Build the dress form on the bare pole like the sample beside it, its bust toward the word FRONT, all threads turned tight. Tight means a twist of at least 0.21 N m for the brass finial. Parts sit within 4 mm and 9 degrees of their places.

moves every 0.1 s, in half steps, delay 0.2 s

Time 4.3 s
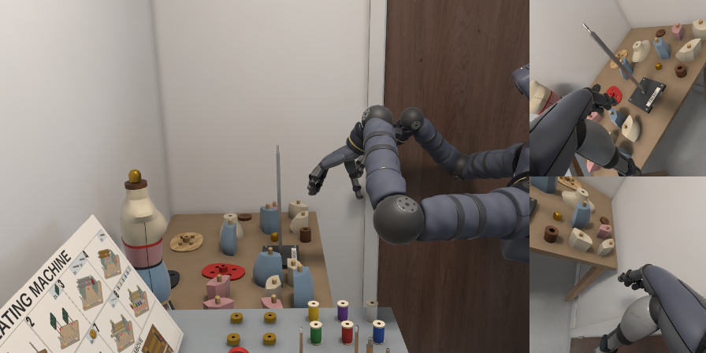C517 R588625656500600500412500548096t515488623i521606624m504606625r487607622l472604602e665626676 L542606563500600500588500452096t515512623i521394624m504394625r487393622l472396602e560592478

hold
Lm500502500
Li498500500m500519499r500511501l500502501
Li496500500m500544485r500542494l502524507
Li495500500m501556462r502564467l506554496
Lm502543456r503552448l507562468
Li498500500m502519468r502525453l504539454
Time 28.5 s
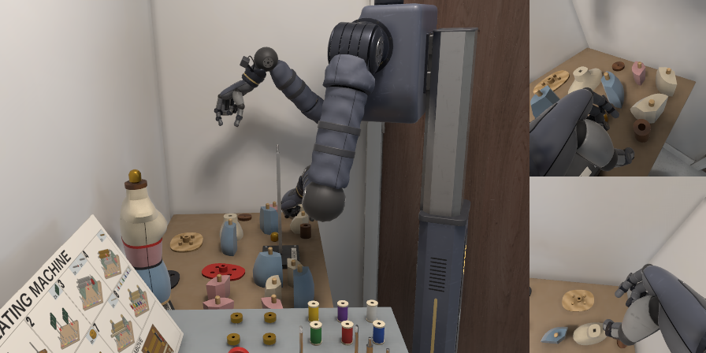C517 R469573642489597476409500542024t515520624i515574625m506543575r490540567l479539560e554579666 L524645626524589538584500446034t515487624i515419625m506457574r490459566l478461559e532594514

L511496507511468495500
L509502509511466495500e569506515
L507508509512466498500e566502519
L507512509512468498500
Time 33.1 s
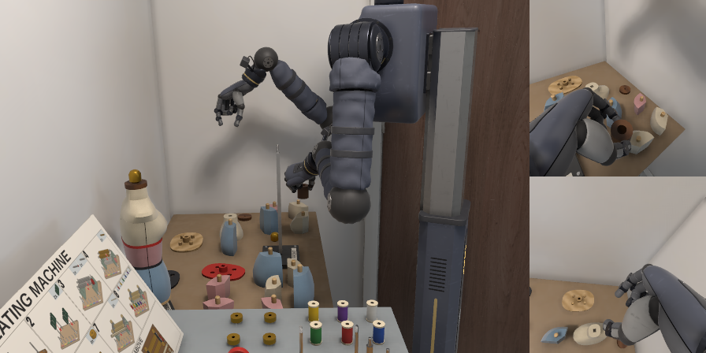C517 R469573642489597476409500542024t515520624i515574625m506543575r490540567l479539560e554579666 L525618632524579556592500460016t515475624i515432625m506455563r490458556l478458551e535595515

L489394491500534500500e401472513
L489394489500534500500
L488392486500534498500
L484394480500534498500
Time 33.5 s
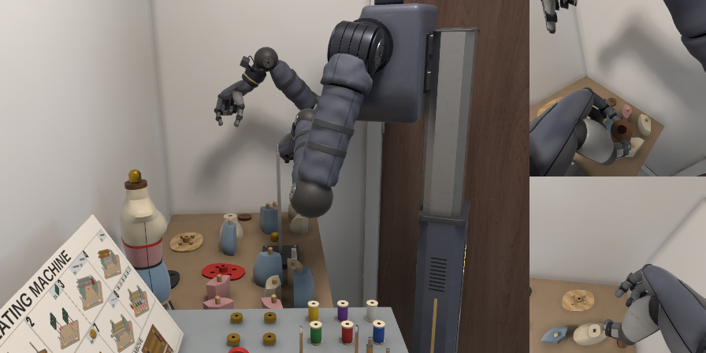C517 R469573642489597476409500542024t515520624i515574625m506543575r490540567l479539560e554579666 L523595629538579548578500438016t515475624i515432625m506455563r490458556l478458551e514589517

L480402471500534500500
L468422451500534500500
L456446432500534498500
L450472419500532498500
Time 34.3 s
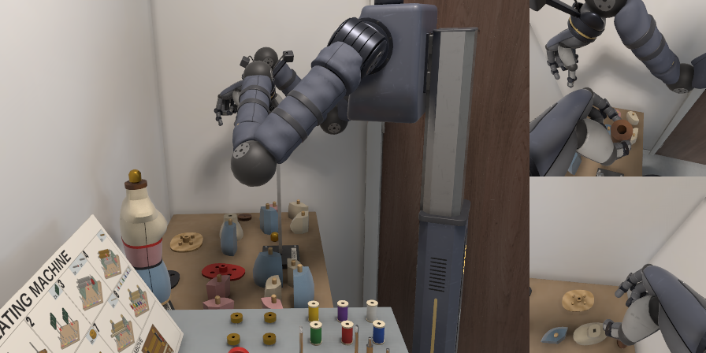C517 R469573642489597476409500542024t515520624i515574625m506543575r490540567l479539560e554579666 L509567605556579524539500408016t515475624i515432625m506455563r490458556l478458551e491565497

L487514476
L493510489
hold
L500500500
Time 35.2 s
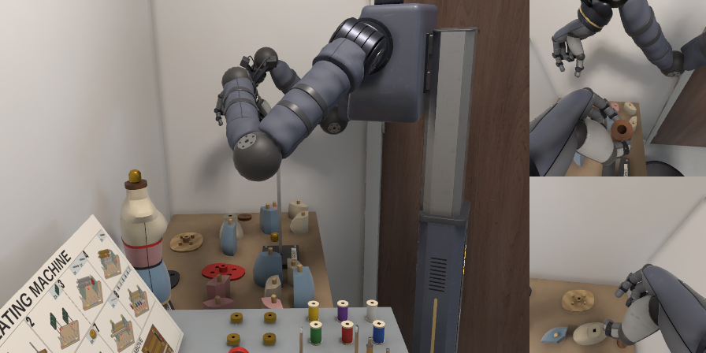C517 R469573642489597476409500542024t515520624i515574625m506543575r490540567l479539560e554579666 L505570597559579519531500405016t515475625i515432625m506455563r490457556l478458551e493562491

L500516500
L500518500
L500522500
L500522500
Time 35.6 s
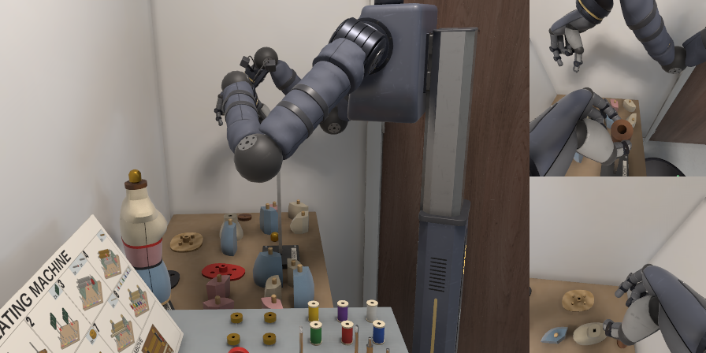C517 R469573642489597476409500542024t515520624i515574625m506543575r490540567l479539560e554579666 L505574597560578517531498405016t515475625i515432625m506455563r490457556l478458551e494563490

L502524498
L502526500
L500528500
L500540500
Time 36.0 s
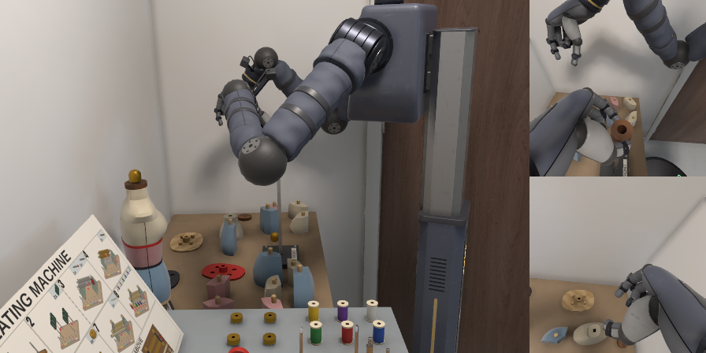C517 R469573642489597476409500542024t515520624i515574625m506543575r490540567l479539560e554579666 L505579597559578518531498405016t515475625i515432625m506455563r490457556l478458551e496564489

L500554500
L500568500
L500580500
L500586500
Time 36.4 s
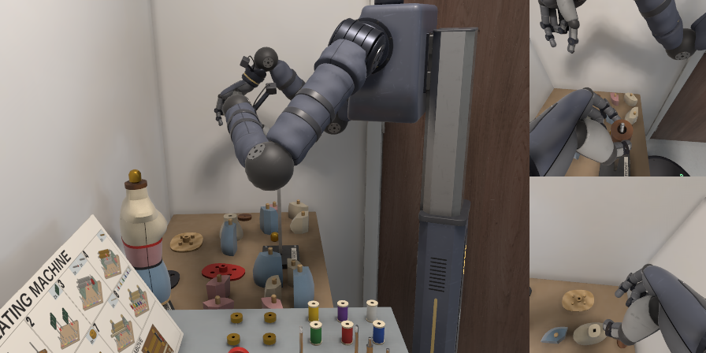C517 R469573642489597476409500542024t515520624i515574625m506543575r490540567l479539560e554579666 L505591597560578518531498405016t515475625i515432625m506455563r490457556l478458551e500567488

L500588500
L500588500
L500588500
L500588500
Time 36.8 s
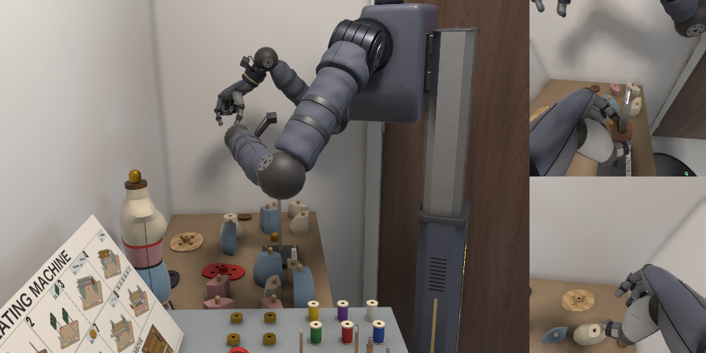C517 R469573642489597476409500542024t515520624i515574625m506543575r490540567l479539560e554579666 L505610597560578518531498405016t515475625i515432625m506455563r490457556l478458551e506572489

L502588500
L500586500
L500586500
L500588500
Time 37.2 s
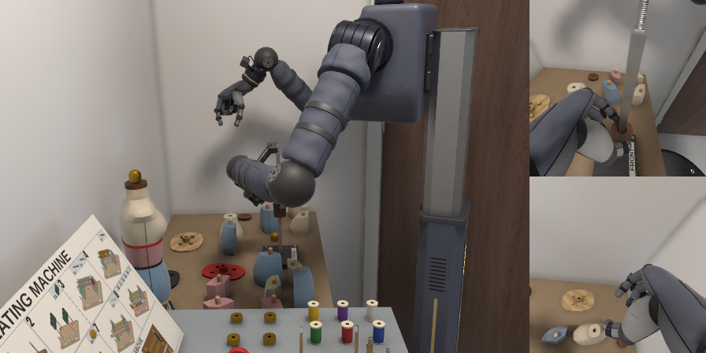C517 R469573642489597476409500542024t515520624i515574625m506543575r490540567l479539560e554579666 L505629597560578518531498405016t515475625i515432625m506455563r490457556l478458551e511578493

L500586500
L500576498
L500564500
L500548500
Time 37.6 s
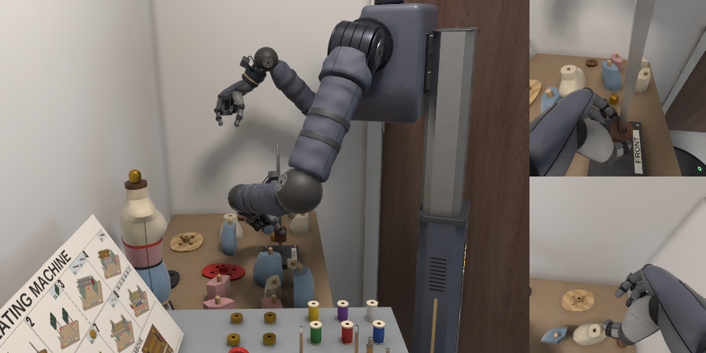C517 R469573642489597476409500542024t515520624i515574625m506543575r490540567l479539560e554579666 L505648597560578518531498405016t515475625i515432625m506455563r490457556l478458551e515583499

L500530500
L500514500
hold
hold
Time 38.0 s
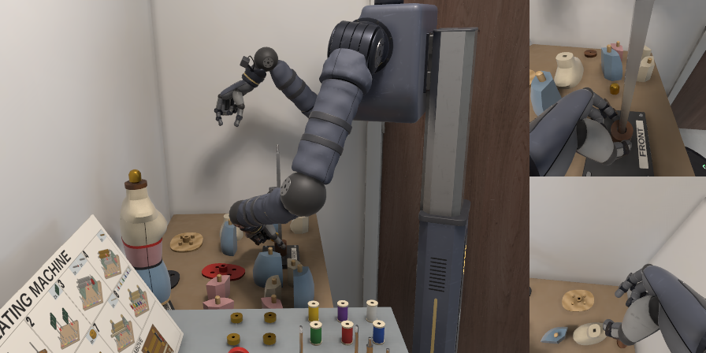C517 R469573642489597476409500542024t515520624i515574625m506543575r490540567l479539560e554579666 L505655597560578518531498405016t515475625i515432625m506455563r490457556l478458551e516586502

Lt501489497i501509498
Lt500496499i500503499
Lt500501500i500499500
Lt500502500i500498500
Lt500503500i500497500
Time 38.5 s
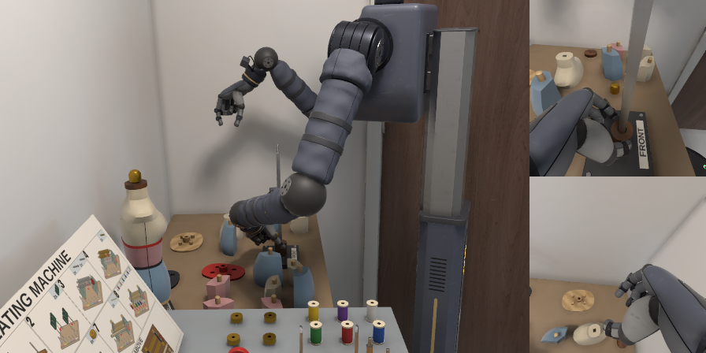C517 R469573642489597476409500542024t515520624i515574625m506543575r490540567l479539560e554579666 L505655597559578518531498405017t515476624i515431625m506455563r490457556l478458551e516585502

Lt500504500i500496500
Lt500508500i500492500m500501505r500500503l501502502
Li500494500m500502507r500501503l500501503
Lt500504500i500496500m500502508r500502507l501502506
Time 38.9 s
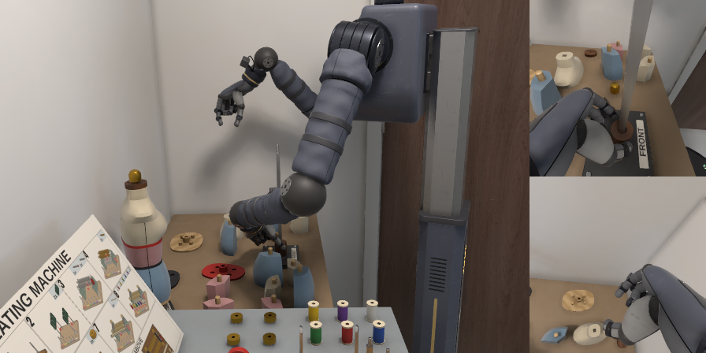C517 R469573642489597476409500542024t515520624i515574625m506543575r490540567l479539560e554579666 L505656597559578518531498405023t515480625i515428625m506455563r490457556l478458551e516585502

Lm500500506r500501503
Li500499500m500499504r500500502l500500503
Lm500499503r500500502l500500502
hold
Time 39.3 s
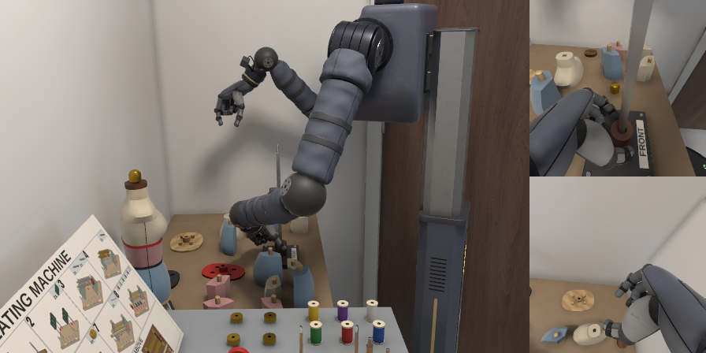C517 R469573642489597476409500542024t515520624i515574625m506543575r490540567l479539560e554579666 L505656597559578518531498405030t515485625i515422625m506457572r490459562l479461557e516585502

Ll501501502
Lr500500502
R502502500 L498496500r500500502
R517516506500506500500e521502523 L484480496
R537536513500512500500e546510532 L471462494500498500500t500495500i500504500r500501501
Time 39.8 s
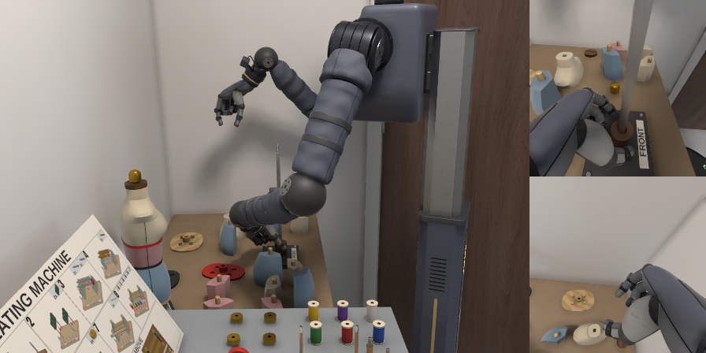C517 R469573642489597476409500542024t515520624i515574625m506543575r490540567l479539560e554579666 L505655597560578518531498405030t515485625i515422625m506457574r490459565l479461559e516585502

R556554519500518500500e572528521 L462454501502490502500i500505500
R569566525500522500500 L458456511501480504500t500495500
R577572526500524500500 L456458525501472506500t500495500i500504500
R577574526500526500500 L453458536501466506500t500497499
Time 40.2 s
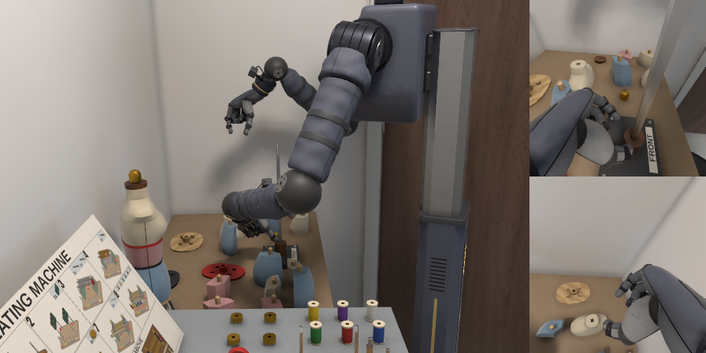C517 R480584646486597478416500554024t515520624i515574625m506543575r490540567l479539560e569584671 L497646598557579523538499408024t515481625i515426625m506457574r490460566l479461559e513583498

R575574528500526500500 L452460544501464508500t500492498i501507499m500500498r500499498l500499498
R575576528500524500500 L451464548501464508500t500498500i500501500m499500500r500500501l500499500
R575576526500524500500 L449468548501464508500t500494499i500506499m500500499r500500499l500500499
R575574526500524498500 L449470548499464508500t500501500i499500500m500500501r500500501l500500501
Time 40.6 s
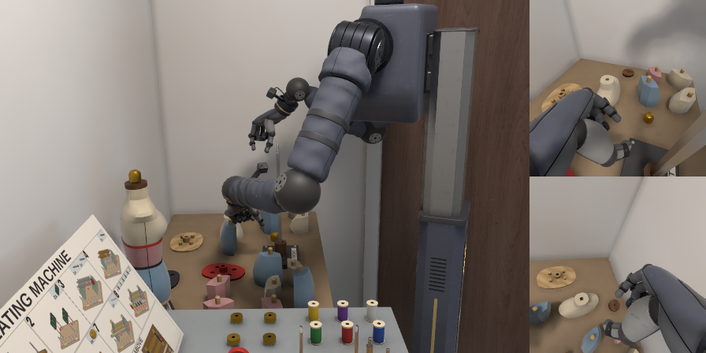C517 R497601652482596481427500569024t515520624i515574625m506543575r490540567l479539560e593590670 L485638607544582536561502421015t515474623i516431625m506457573r490460565l479461558e513583500

R573572526500524498500e596492490 L444476543499462508500t500503501i500499501r500500501
R571570525500524500500e590486490 L438482540499462508500i500497501r500500501
R562562522500522500500e576486486 L435494536497462508500
R550552517500518500500 L431502531497462508500t500501500
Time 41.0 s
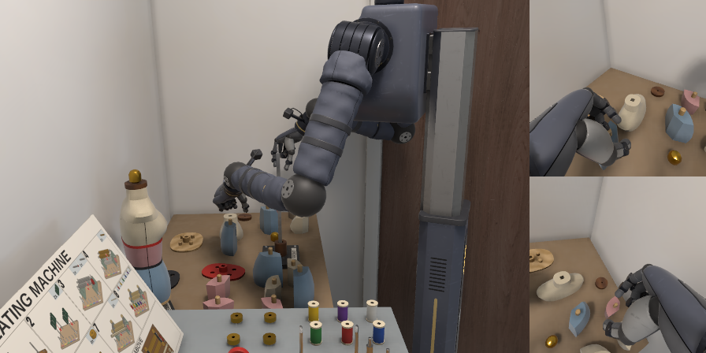C517 R513616658479596484441500581024t515520624i515574625m506543575r490540567l479539560e615588667 L472632617528584546580506441018t515476624i515430626m506457574r490460566l478461559e518589511

R537538513500512500500 L430512525497464508500
R525524509500508500500 L429522519495464507500e513514568
R512512504 L430528513495462507500e500506561
L430532511495462507500e493500558
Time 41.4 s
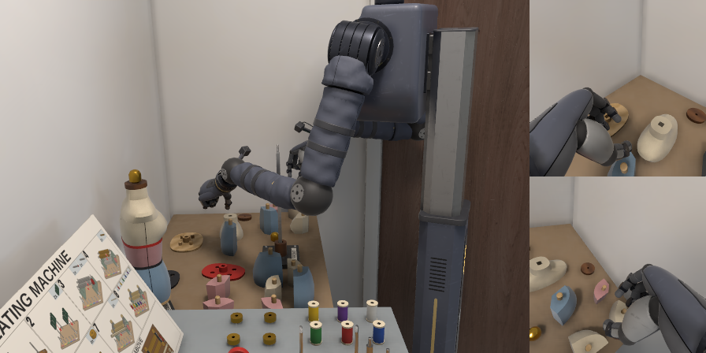C517 R522625661477596486450500587024t515520624i515574625m506543575r490540567l479539560e625586665 L457634623510586550593509465019t515477624i515429626m506457574r490460566l478461559e522594526

L432536509493464507500e488496561
L434540510493464505500e493494572
L440540510495464505500e499490583
L450540512493468505500e494484578
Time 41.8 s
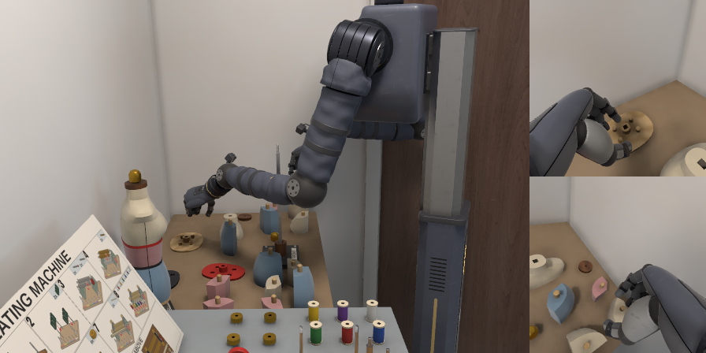C517 R522626661477596487450500587024t515520624i515574625m506543575r490540567l479539560e625586664 L441642625493588547599513491019t515477624i515429626m506457574r490460566l478461559e520593539

L468536512494476503500e485484556
L483530508496484503500e483486534
R500498500 L494518503498492502500
hold
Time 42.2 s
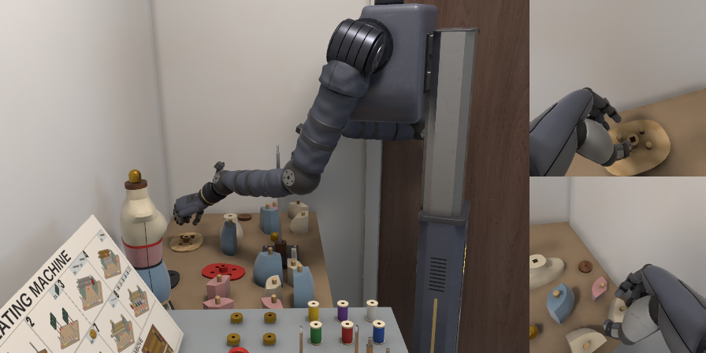C517 R522626661477596486450500587024t515520624i515574625m506543575r490540567l479539560e625586664 L433650628482589542598515509019t515477624i515429626m506457574r490460566l478461559e518590552

hold
hold
L497520506e487492508
L494540511e473482521
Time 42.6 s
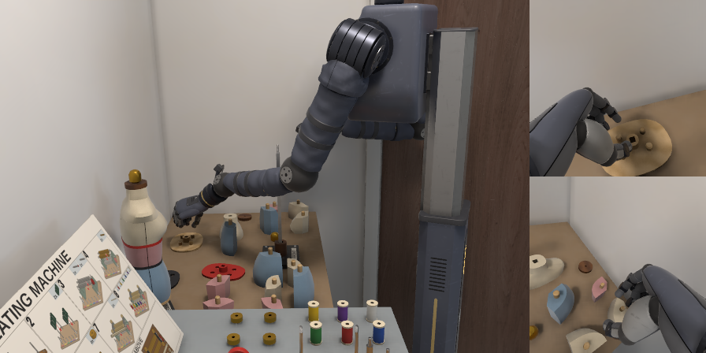C517 R522625661477596487450500587024t515520624i515574625m506543575r490540567l479539560e625586665 L432650628482589541598516510019t515477624i515429626m506457574r490460566l478461559e517589553

L492548513e468476530
L494548513e467470540
L497538510e471468541
L497524506e480474532
